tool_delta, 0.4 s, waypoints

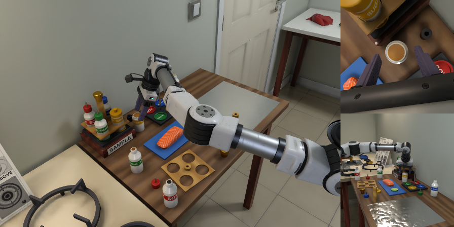R -160 653 849, -41 90 -14, -31 1 95, 62. Base. Camera 735, -3 62 79, 100 5 0

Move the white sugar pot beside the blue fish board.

R500500520
